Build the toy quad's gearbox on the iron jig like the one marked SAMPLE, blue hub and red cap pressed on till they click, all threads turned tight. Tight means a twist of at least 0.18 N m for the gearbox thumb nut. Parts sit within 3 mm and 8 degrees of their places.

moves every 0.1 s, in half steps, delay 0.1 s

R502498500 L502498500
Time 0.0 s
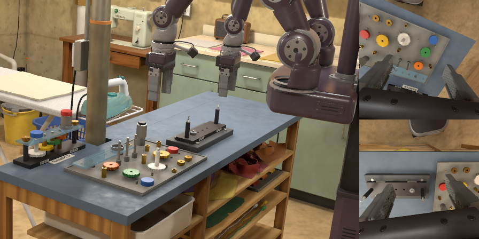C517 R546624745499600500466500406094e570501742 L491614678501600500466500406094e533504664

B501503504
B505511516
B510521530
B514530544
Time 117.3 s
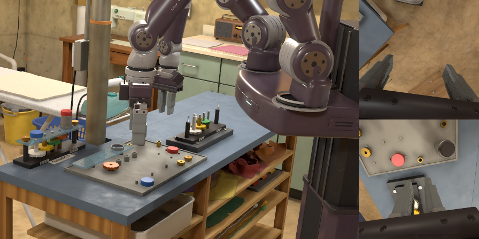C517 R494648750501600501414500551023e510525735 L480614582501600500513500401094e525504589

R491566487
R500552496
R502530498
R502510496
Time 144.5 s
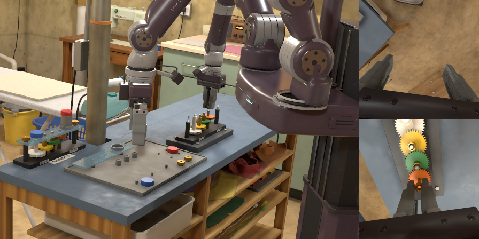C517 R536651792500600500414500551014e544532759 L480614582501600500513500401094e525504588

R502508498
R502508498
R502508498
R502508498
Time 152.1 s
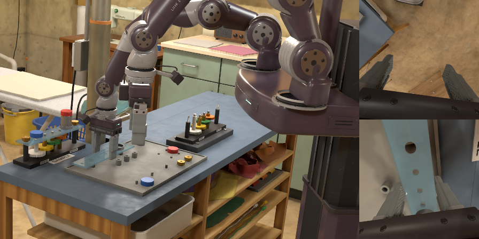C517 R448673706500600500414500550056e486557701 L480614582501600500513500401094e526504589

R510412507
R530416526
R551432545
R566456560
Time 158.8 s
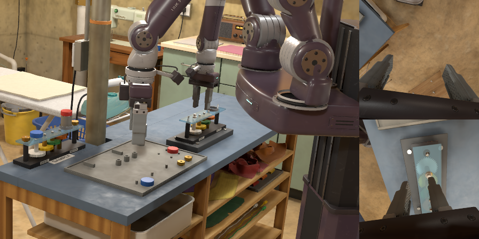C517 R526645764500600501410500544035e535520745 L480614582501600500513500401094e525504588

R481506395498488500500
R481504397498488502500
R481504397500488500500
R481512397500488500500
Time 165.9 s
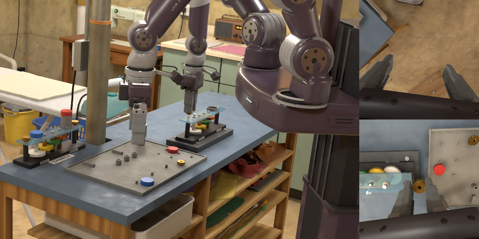C517 R516643750498600500466499406025e522517742 L480614583501600500513500401094e525505589

Re509498491
Re509502487
hold
hold
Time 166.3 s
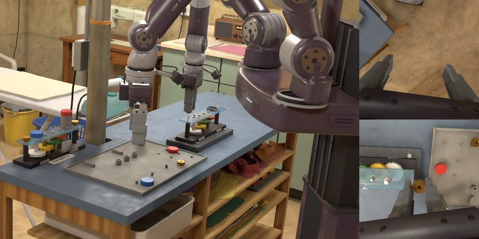C517 R516643751498600500470499405025e523516743 L480614582501600500513500401094e526505589

hold
hold
hold
R503498508
R505500516500500500500
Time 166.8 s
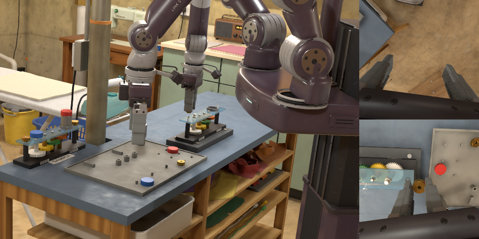C517 R516643751499600499470499405025e523516742 L480614582501600500513500401094e526505589

hold
R502498502
hold
hold
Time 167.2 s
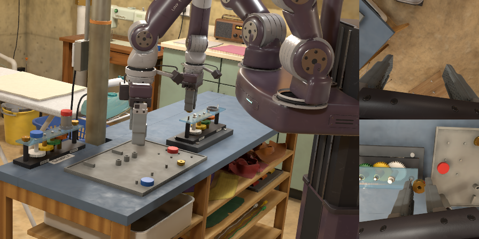C517 R516643754498600499470499405025e524517744 L480614583501600500513500401094e526505589

hold
hold
R504482496
R504480496
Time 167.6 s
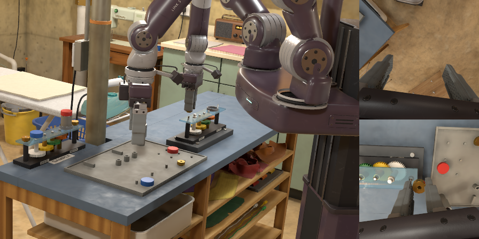C517 R516643753499600499470499405025e524517744 L480614582501600500513500401094e526505589

R504490496500500500500
hold
hold
R502498500
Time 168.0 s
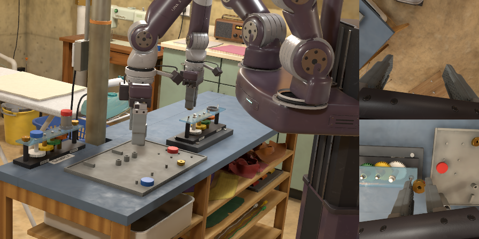C517 R517641753499600499470499405025e525515743 L480614582501600500513500401094e526505589

R501498508
R503500512500500502500
hold
R502498500
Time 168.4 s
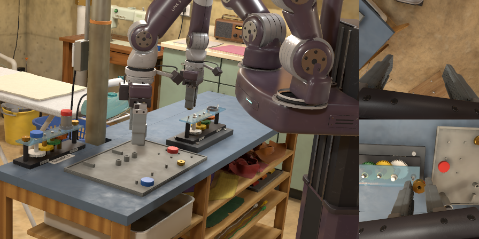C517 R517641755498600499470498405025e526515744 L480614582501600500513500401094e526505589

hold
hold
hold
hold
R502500498
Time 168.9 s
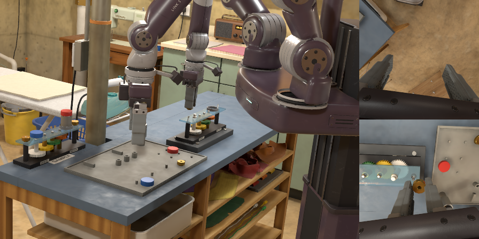C517 R517641755498600499470499405025e526515744 L480614582501600500513500401094e526505589

R502502498
R502502498
R502502498
R502504498
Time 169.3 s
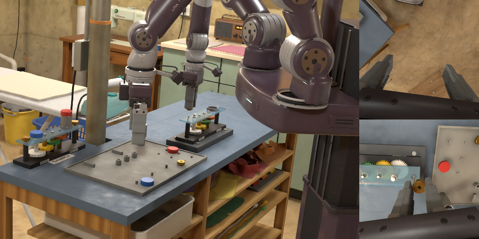C517 R517642755498600499470498405025e526516744 L480614582501600500513500401094e526505589

R504504498
R504502498
R502502498
R502502498
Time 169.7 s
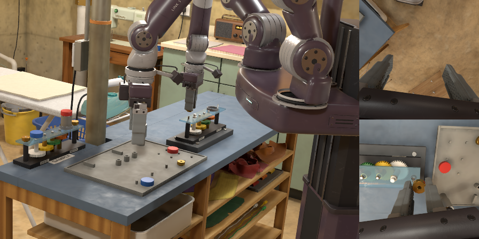C517 R517643755498600499470498405025e525517745 L480614582501600500513500401094e526505589

R502502498
R502502498
R502504498
R502504496
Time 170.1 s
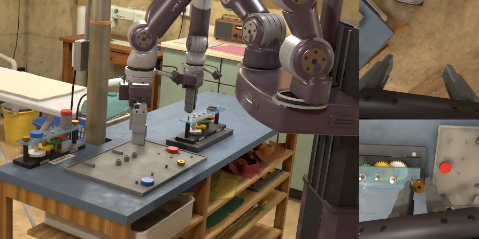C517 R517644755498600499470498405025e525518745 L480614582501600500513500401094e526505589

R502502498
R502502498
R502502498
R502502498
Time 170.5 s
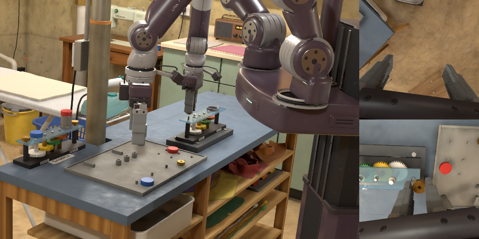C517 R517645755498600499470498405025e524519746 L480614582501600500513500401094e526505589

R502502498
R502504498
R504504498
R504502498
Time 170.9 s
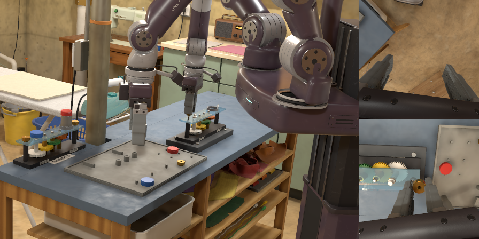C517 R516646755498600499470498405025e524520746 L480614582501600500513500401094e526505589

R502502498
R502504498
R502504496
R502502498
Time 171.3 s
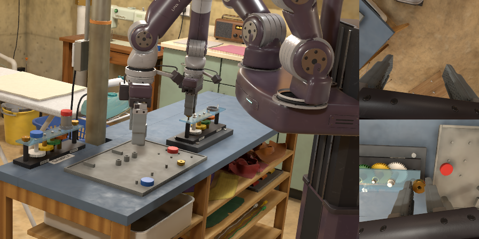C517 R517648755498600499470498405025e524521746 L480614582501600500513500401094e526505589

R502502498
R504502496
R502502498
R502502498
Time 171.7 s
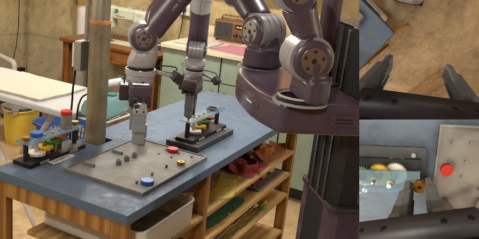C517 R517649755498600499470498405025e524522746 L480614582501600500513500401094e526505589

R502502498
R502504498
hold
R502500500
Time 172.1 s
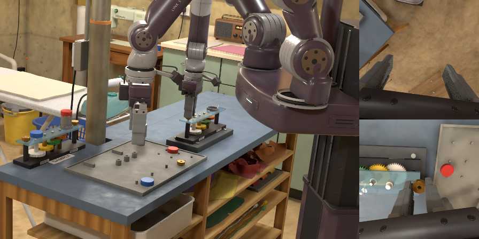C517 R516650755498600499470498405025e524524746 L480614582501600500513500401094e526505589

R502500500
R502502500
R502504498
R502504498
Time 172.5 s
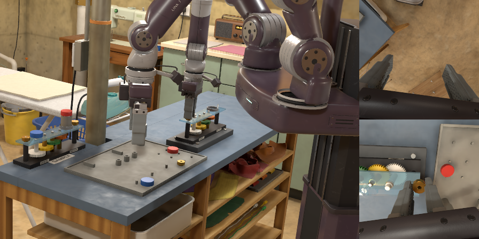C517 R516650755498600499470498405025e524524746 L480614582501600500513500401094e526505589

hold
hold
hold
R502504500
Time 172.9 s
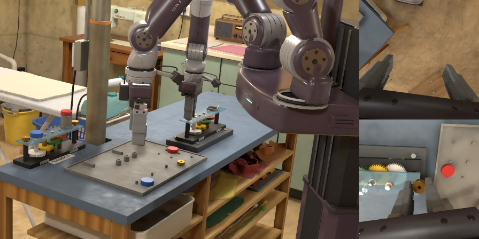C517 R516650755498600500470499405025e524524746 L480614582501600500513500401094e526505589

hold
R504504498
hold
hold
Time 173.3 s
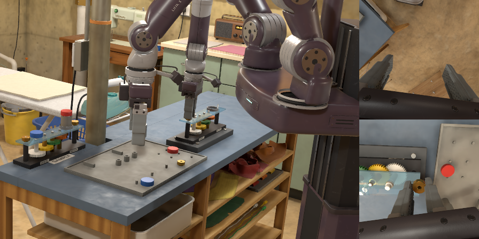C517 R516650755497600500470499405025e524524746 L480614582501600500513500401094e526505589

R504504496
R502504496
hold
R500502496
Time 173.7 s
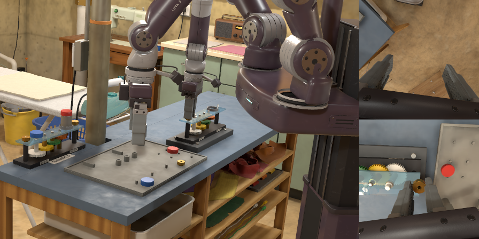C517 R516650755497600500470499405025e524524745 L480614582501600500513500401094e526505589

hold
R500504500
hold
R502504502
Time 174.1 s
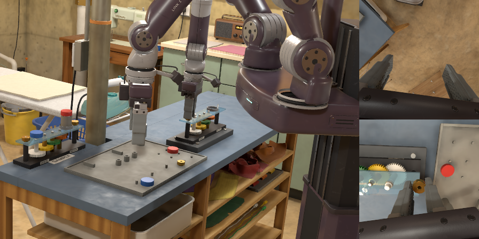C517 R516650755498600500470499405025e524524746 L480614582501600500513500401094e526505589

R504502504
hold
R504504504
R506504504
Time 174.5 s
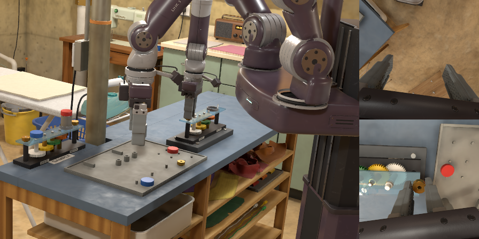C517 R516650755498600499470498405025e524524746 L480614582501600500513500401094e526505589

R508504503
hold
R510504503
R510504501
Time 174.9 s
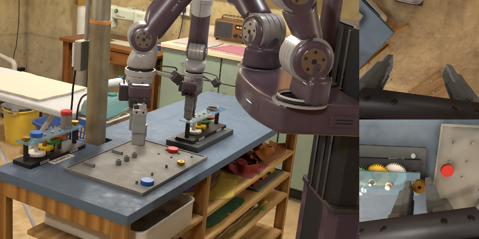C517 R517650755497600499470498405025e525524746 L480614582501600500513500401094e526505589

hold
R506504498500500498500
R502504496500498498500
hold
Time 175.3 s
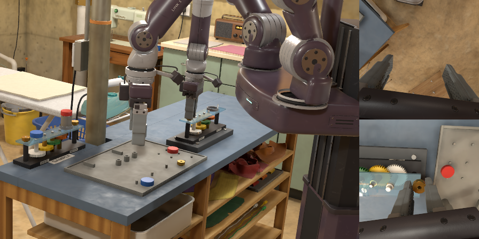C517 R517650755498600499470498405025e525524746 L480614582501600500513500401094e526505589

R500504494500498500500
hold
hold
R500504496
